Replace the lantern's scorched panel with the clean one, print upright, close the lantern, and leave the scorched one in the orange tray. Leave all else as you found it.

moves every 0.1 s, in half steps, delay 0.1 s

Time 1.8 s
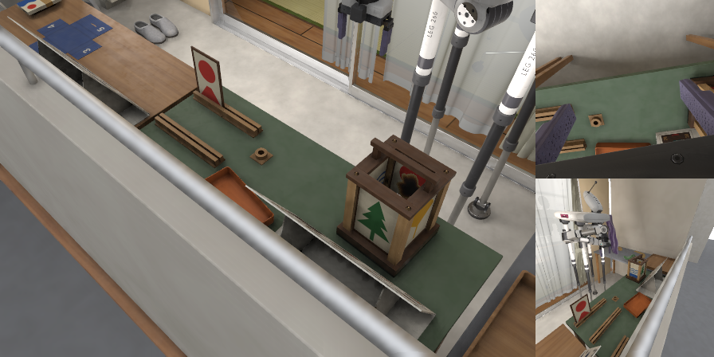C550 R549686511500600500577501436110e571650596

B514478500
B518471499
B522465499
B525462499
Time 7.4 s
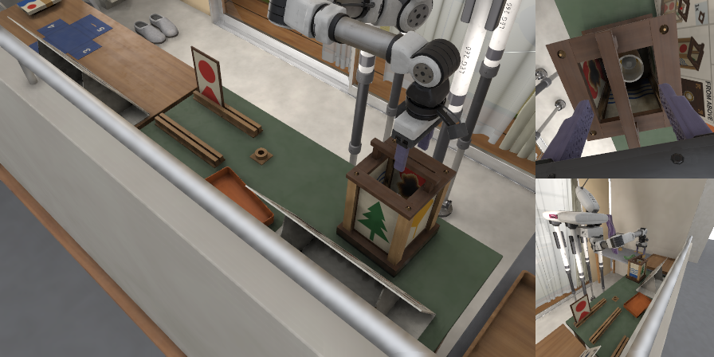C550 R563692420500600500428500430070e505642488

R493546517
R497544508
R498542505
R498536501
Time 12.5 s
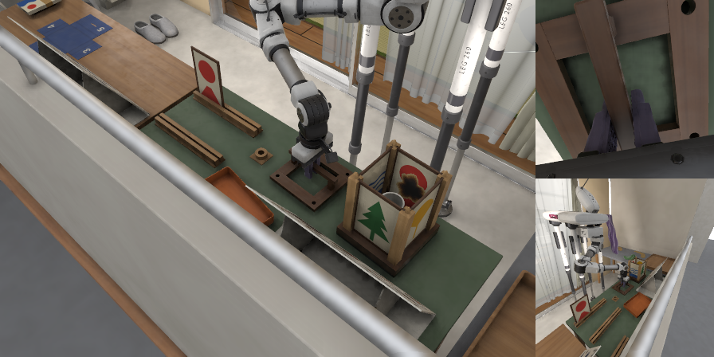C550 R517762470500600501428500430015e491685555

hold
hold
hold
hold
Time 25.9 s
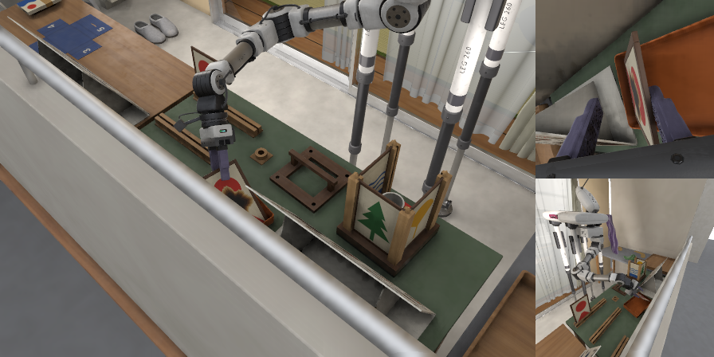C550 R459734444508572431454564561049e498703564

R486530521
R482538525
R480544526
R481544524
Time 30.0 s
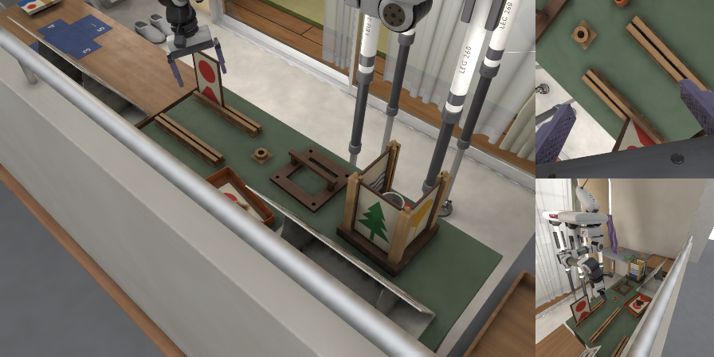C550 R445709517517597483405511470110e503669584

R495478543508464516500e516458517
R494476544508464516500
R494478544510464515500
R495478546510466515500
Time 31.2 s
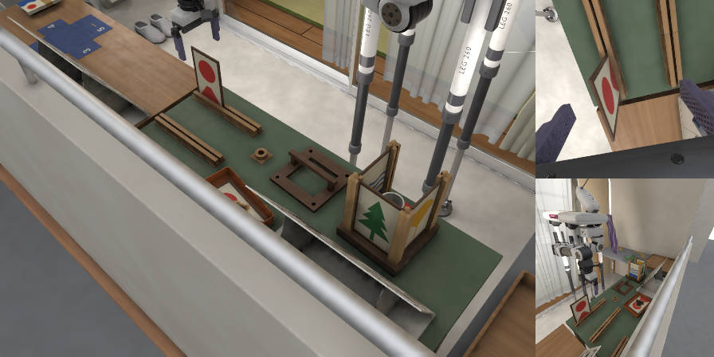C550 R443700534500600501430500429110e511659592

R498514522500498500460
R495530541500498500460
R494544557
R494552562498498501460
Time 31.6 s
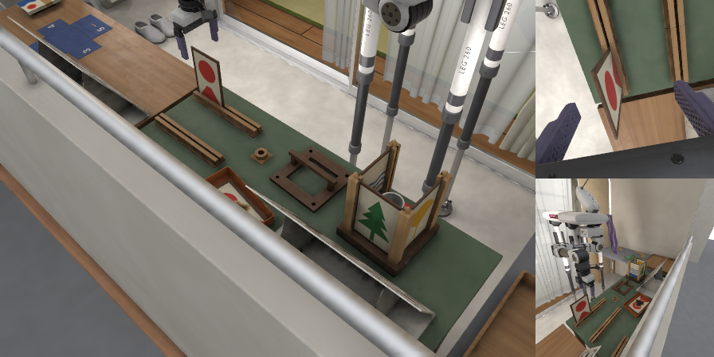C550 R442704540500600501430501428091e513660594

R493554560498498501461
R495554543500498500500
R498548526
R499546512
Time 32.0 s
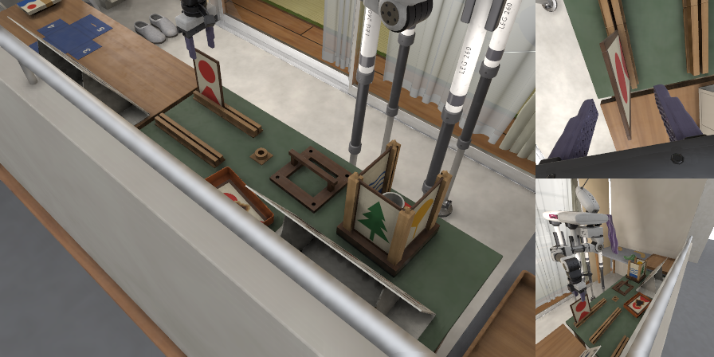C550 R441715551500600500431500427053e517667599

R498546505
R500540500
R500530500
R500516500
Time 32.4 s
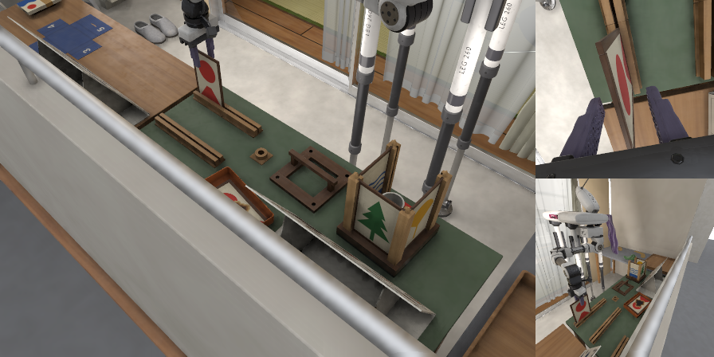C550 R441724552500600500432500427045e518671600

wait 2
R500500500500500500460
R500500500500500500460
R500500500500500500460
hold
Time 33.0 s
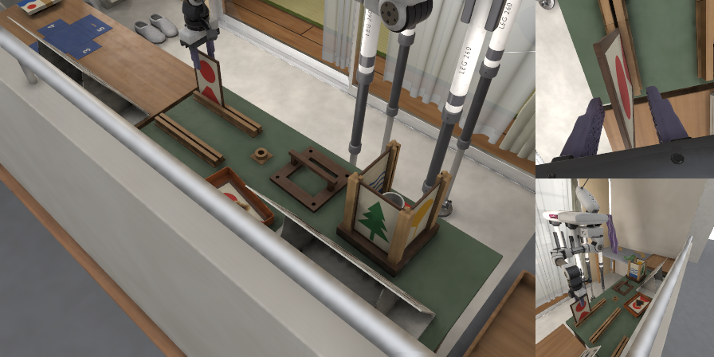C550 R441726552500600501431500427038e518672600

R500498500500500500469
hold
R500500500
hold
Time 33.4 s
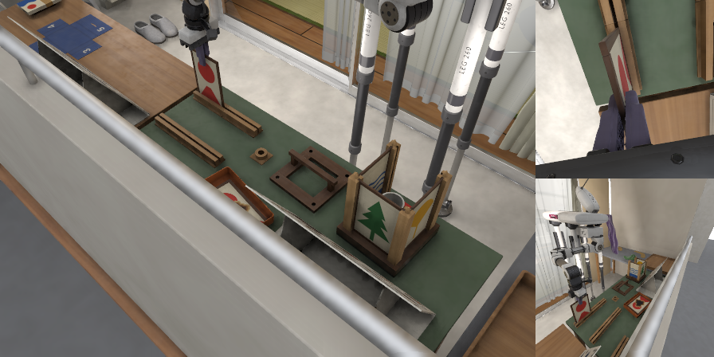C550 R441725552499600501431500427004e518672600

hold
hold
R500488500
R500472500
R502446499
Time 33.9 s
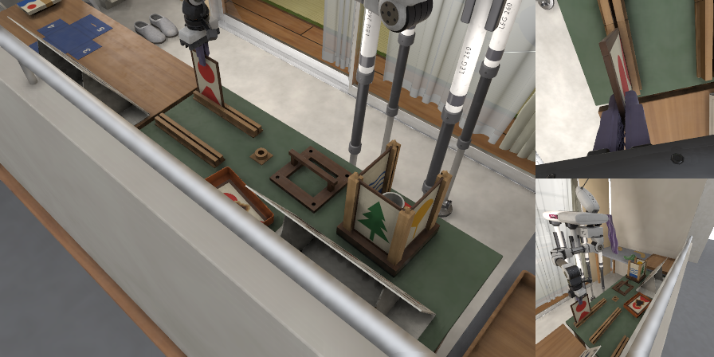C550 R441724552499600500431500427004e518671600

R502426499
R508406494
R517396484
R531398473e511424494
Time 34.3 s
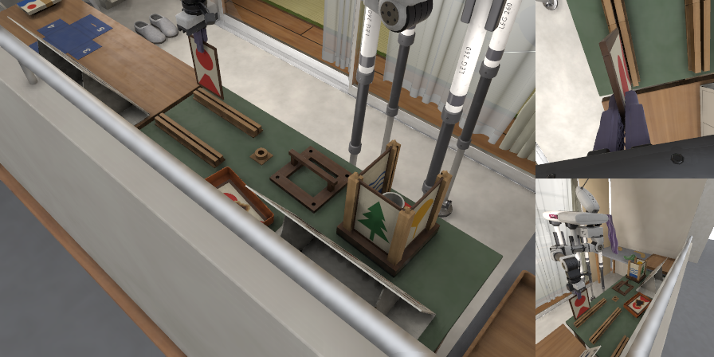C550 R441711551499600500431500427004e518664600

R546408462e516424496
R560422451e517440498
R568438440
R576454433499502498500
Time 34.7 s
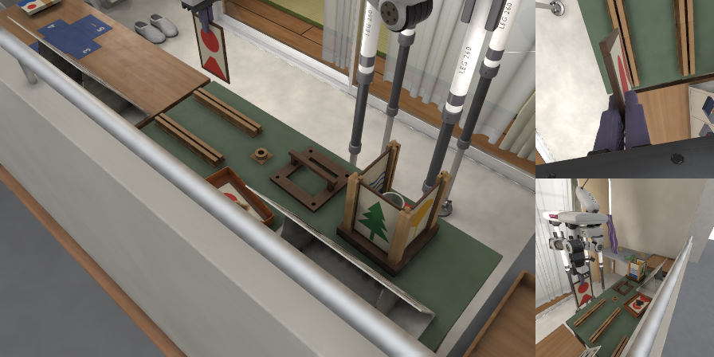C550 R452690542499600501431500427004e521648599

R581466430
R584472427
R584476427
R583476425500502500500
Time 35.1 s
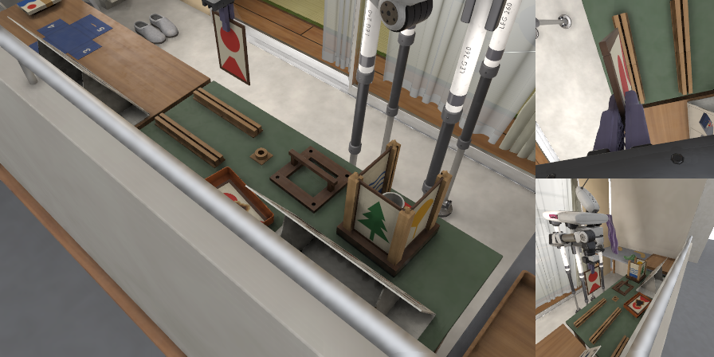C550 R466683530499600501431500428004e523644598

R584476427
R585478426499502498500e485480476
R584478427e481480472
R583476425e477478465
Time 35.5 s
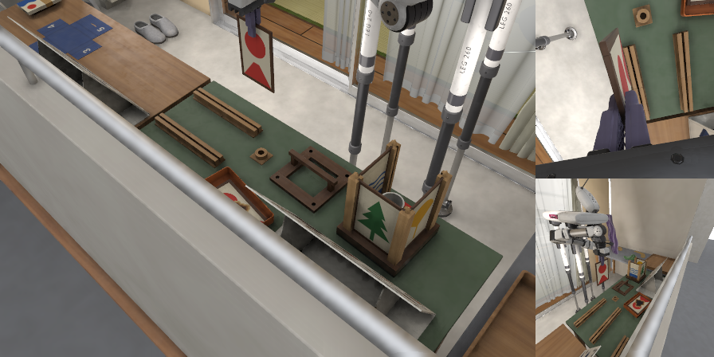C550 R486678513499600501430500429004e521638593

R583476425e469484458
R584476424e452500448
R583476425499502498500e451496440
R583478425e448496430
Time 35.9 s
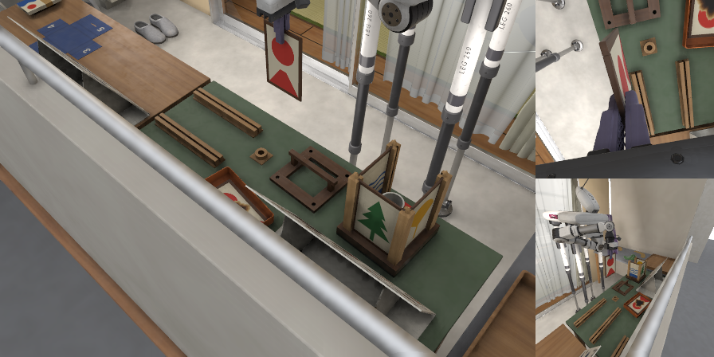C550 R504672497499600501430500429004e513635583

R584478427e447498420
R584476427e452492412
R582476428500502500500e471468411
R581476426e478466406
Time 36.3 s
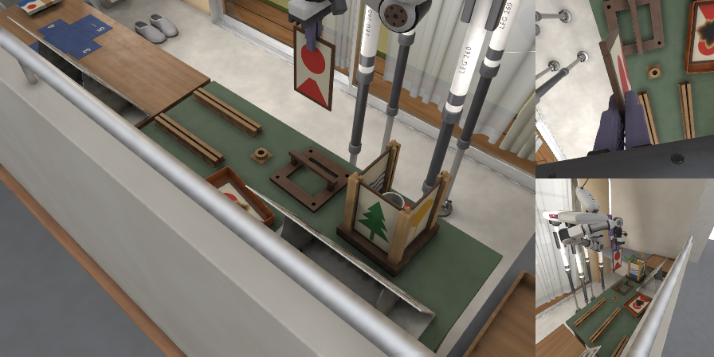C550 R519668484499600501429500429004e505634570

R584476427e480472398
R583480425e480482389
R583484425e483486382
R583486425499502498500e488494373
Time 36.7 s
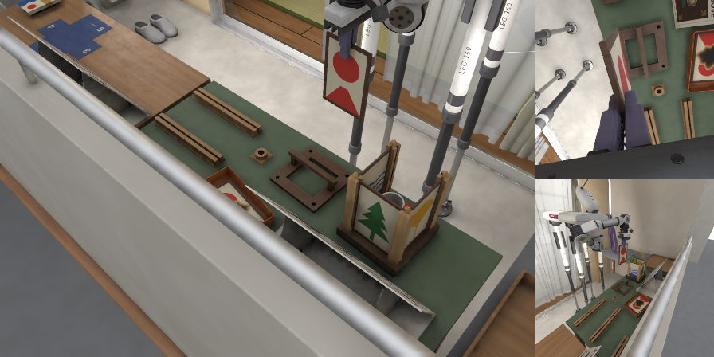C550 R536663469499600501429500430004e501627549

R584488424e495502369
R584494424e506504368
R583498425e514510368
R583500425e527506375
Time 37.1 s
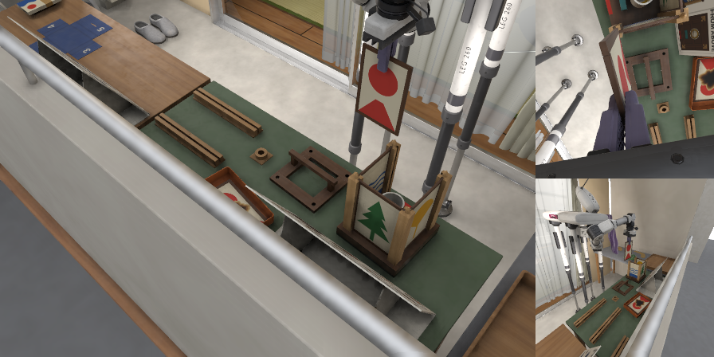C550 R554661453500600501428500431004e500627522

R582504428e533514379
R569508439e533510404
R552514452e528504433
R527520474
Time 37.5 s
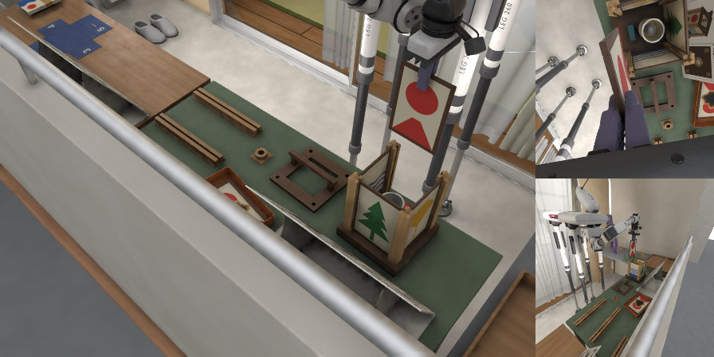C550 R571662439500600501428500431004e506629497

R511524490
R502516499
R500506500
hold
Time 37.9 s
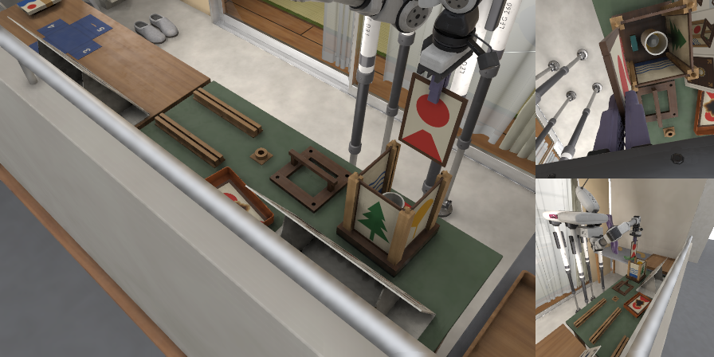C550 R574666435500600500428500431004e508630493

hold
R497506499
R496512497
R497518499
R498518501
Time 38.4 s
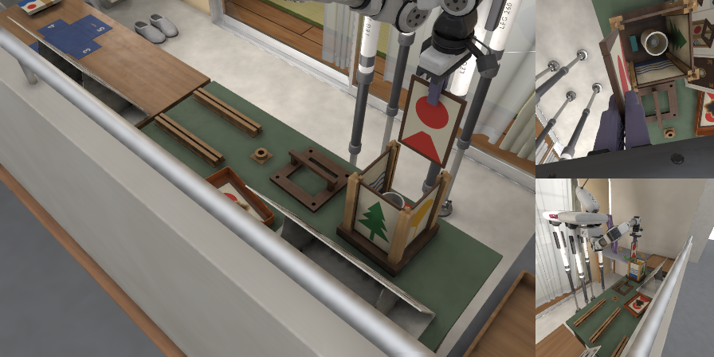C550 R574667435500600500428500431004e507630493

R500518500
R500518500
R500516500
R500512500
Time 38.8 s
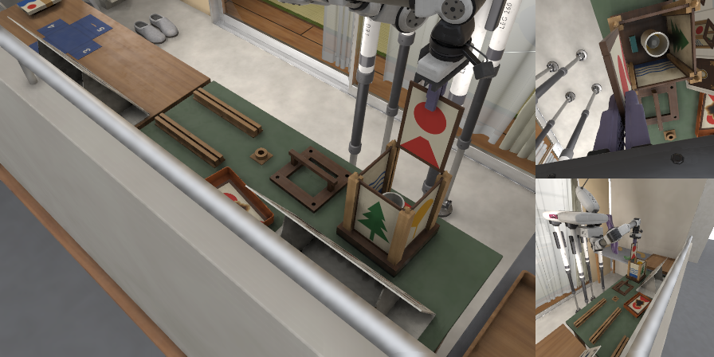C550 R574671435500600500428500431004e506632493

R500506500
hold
hold
R500514500
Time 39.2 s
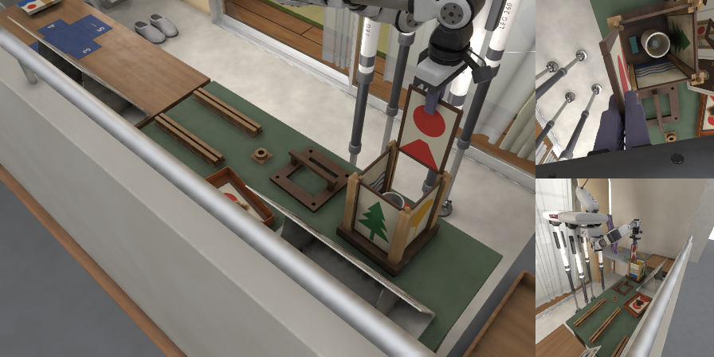C550 R574673435500600500428500431004e506632493

R500528500501498502500
R500548500
R502562499500500500500
R502578499
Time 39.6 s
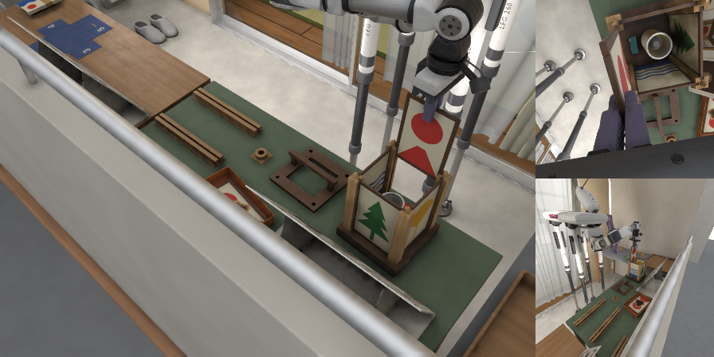C550 R574680435499600501428500430004e506634492

R500588500
R500596500
R501596502
R501592502
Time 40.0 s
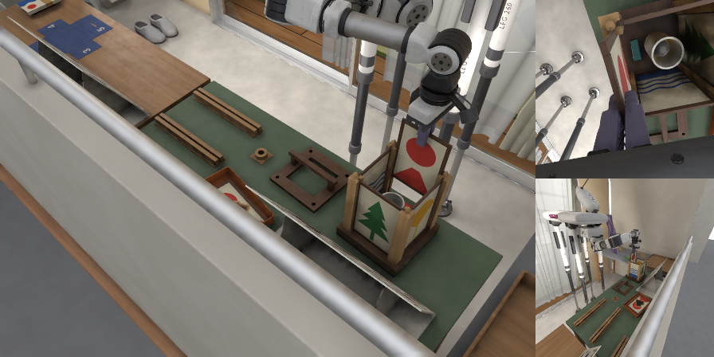C550 R574701435499600501428500430004e502644490

R500586500
R500570500
R500550500
R500532500
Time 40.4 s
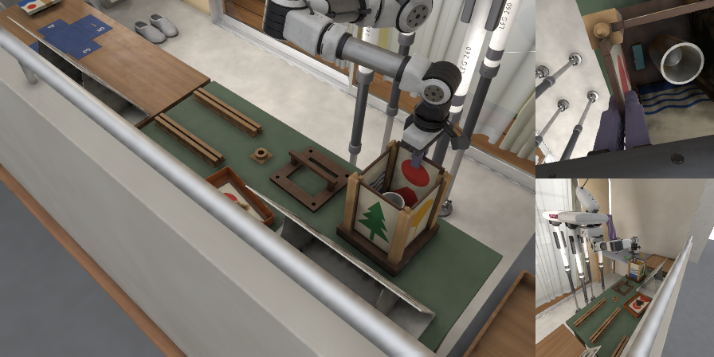C550 R574715435499600501428500430004e501649489

R500524500500500500531
hold
R500504500
hold
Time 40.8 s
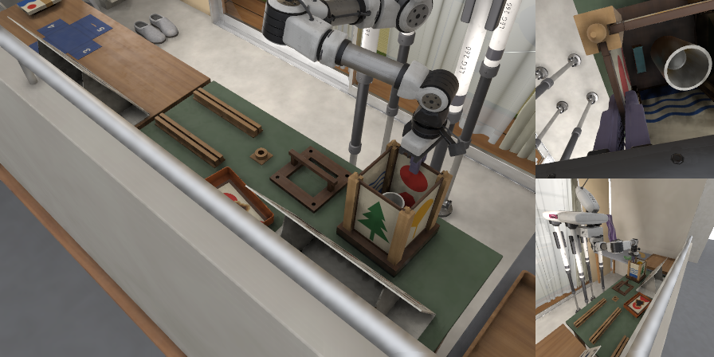C550 R574719435499600501428500430018e501651488

hold
hold
hold
hold
R500488500
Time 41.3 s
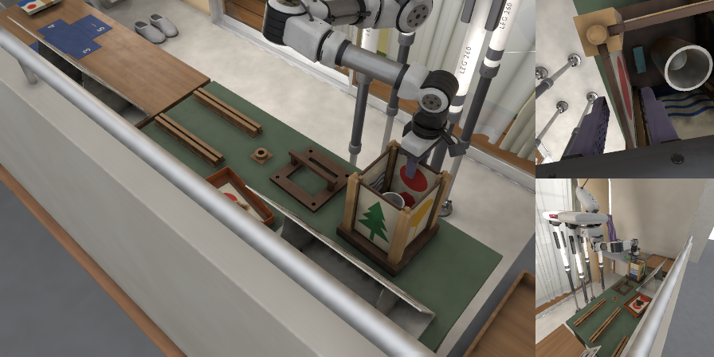C550 R574719435499600501428500430035e501651488

R500472500
R499450503
R496434505499500498500
R480424513
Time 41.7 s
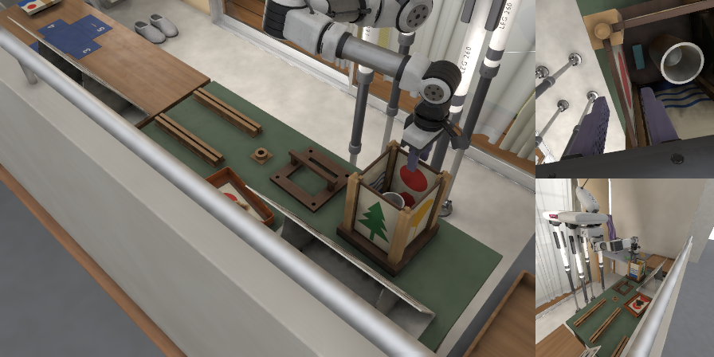C550 R574712435499600500428500430035e501649489

R457424525500500500540e482480552
R433448540500500500540
R414478552500500500540
R404498557500500500540
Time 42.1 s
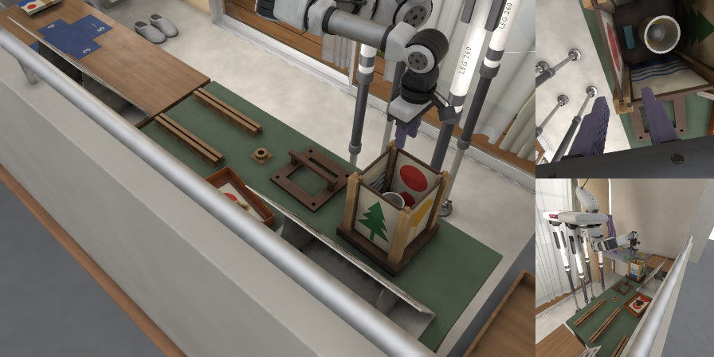C550 R564699441500600500428500430035e497645500

R402506558502500499540
R404508557503500501540
R404512557501500502540
R405522556501500502535
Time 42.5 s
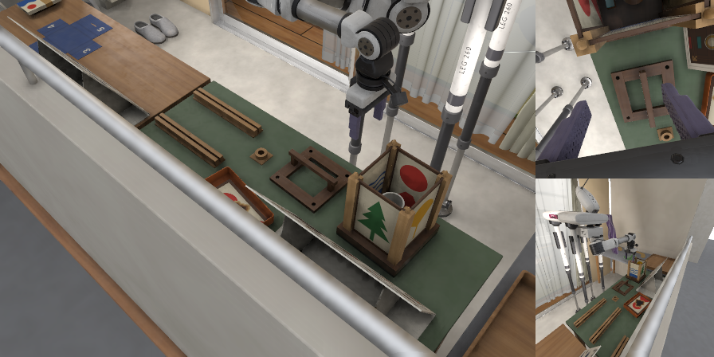C550 R543700453500600500428500430075e490650523

R412536551500500500500
R426562539
R446586526
R472602510
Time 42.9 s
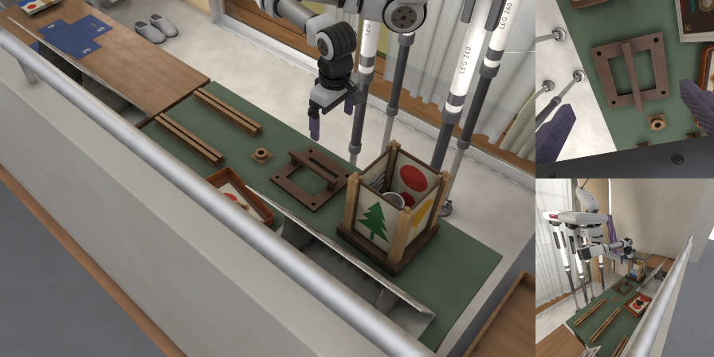C550 R526710463500600500428500430110e489659544

R492606497
R506602490
R510590488e495550482
R509566491
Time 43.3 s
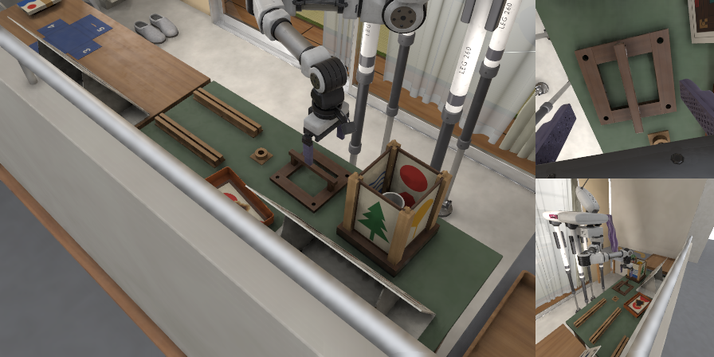C550 R524731462500600501429500430110e488669546

R506540495
R504518498
R502506499
hold
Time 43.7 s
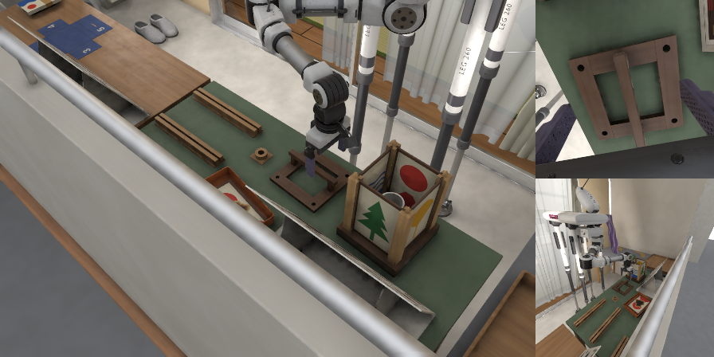C550 R526739461500600500428500430110e488675544

hold
R492508506500500500460
R483520516500500500460
R473540530500500500460
R464554539
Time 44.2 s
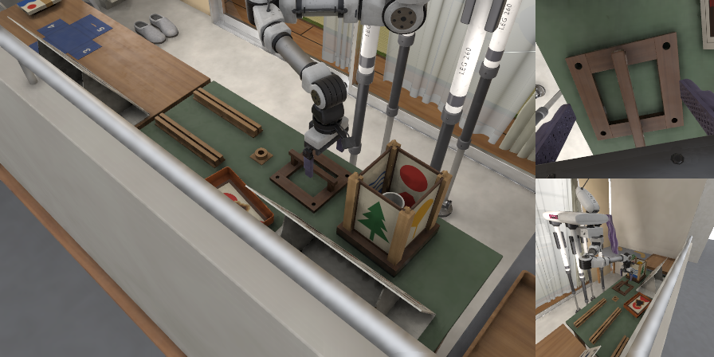C550 R523742463500600500428500430103e488677548

R468558535500500500460
R478556523500500500464
R488554511
R494552505
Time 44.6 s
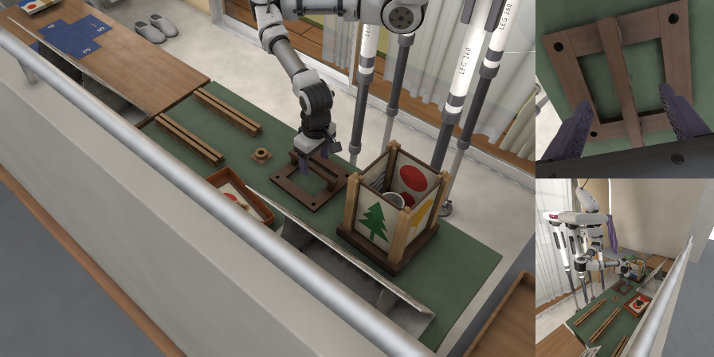C550 R518752469500600500429500430070e490680554

R498544501
R500534500
R500518500
hold
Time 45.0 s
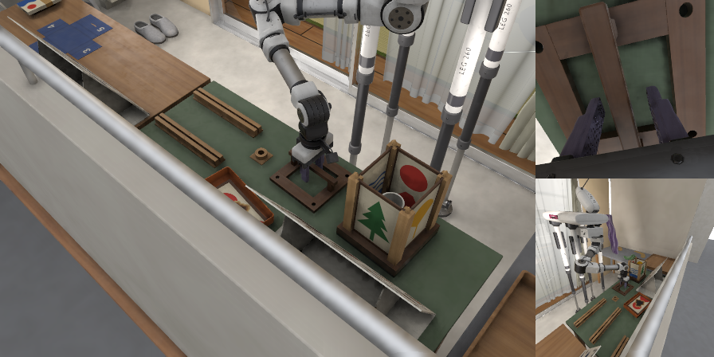C550 R517762470500600501429500430045e490684554

R500500500
R500500500500500500460
R500500500500500500460
R500500500500500500460
R500500500500500500460
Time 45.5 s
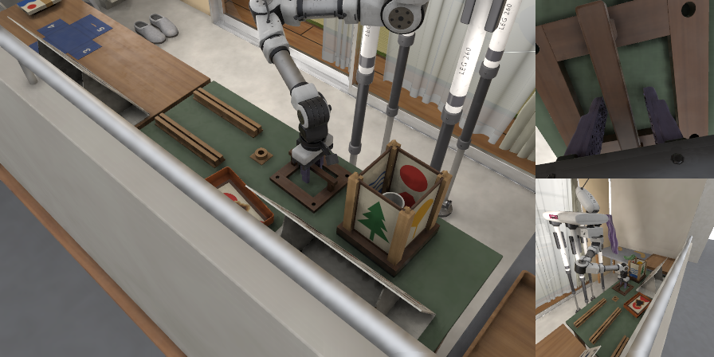C550 R517762470500600501429500430025e490685554

hold
hold
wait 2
R500488500e502502504
R500472500
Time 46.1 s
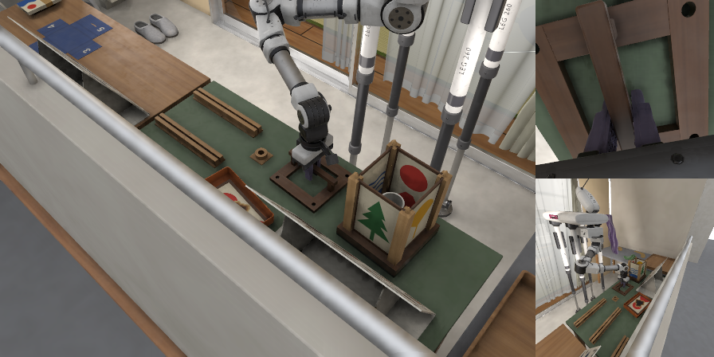C550 R517762470500600501429500430015e490685554

R500444500
R500420500
R500402500
R500394500
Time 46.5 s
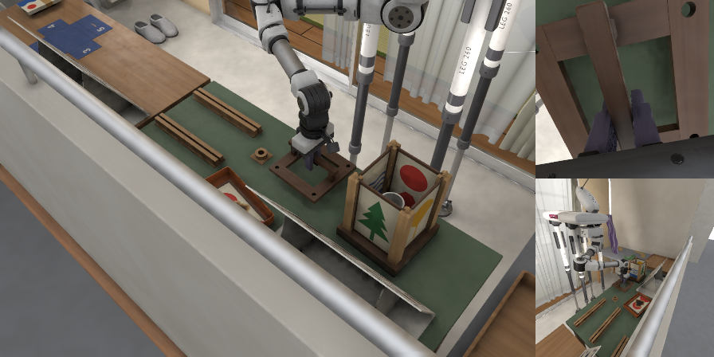C550 R517749470500600500429500430015e490680556

R500390500
R501390502e503450501
R498390501
R498390501
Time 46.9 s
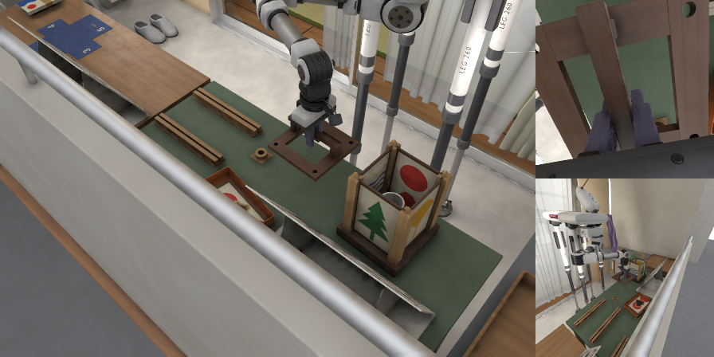C550 R517724470500600500429500430015e491666557

R500390500
R504392495
R517398480
R533410464
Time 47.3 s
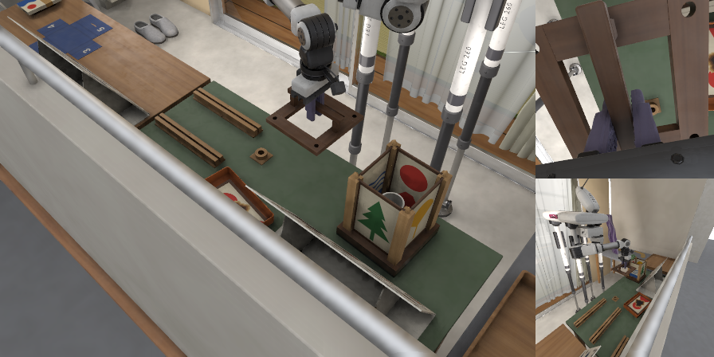C550 R518704469500600500428500430015e491657556

R553436445
R565462430
R574484421
R575496420
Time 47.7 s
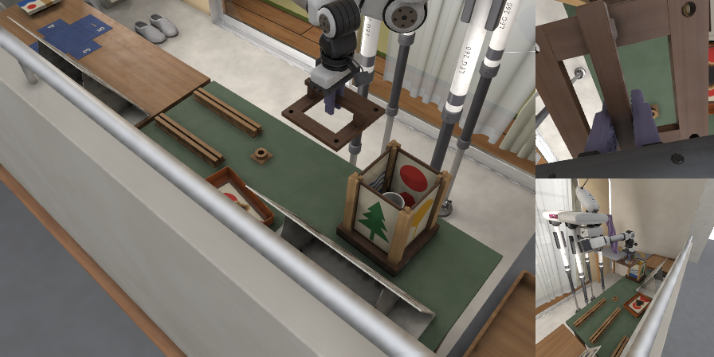C550 R529692457500600501428500430015e491646541

R575500420
R575500420
R577500419
R575500420
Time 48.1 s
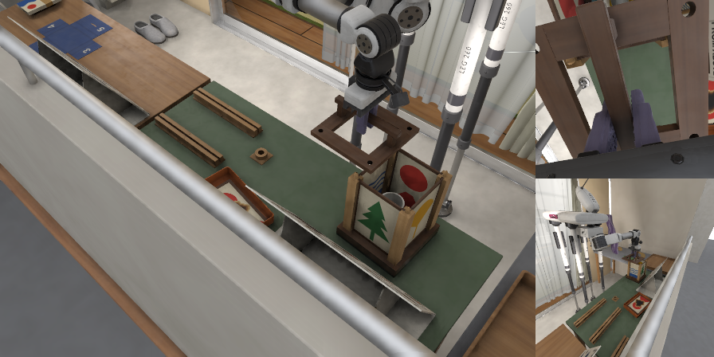C550 R545692441500600501428500430015e494641518

R569500425
R560500434
R546500453
R528500472
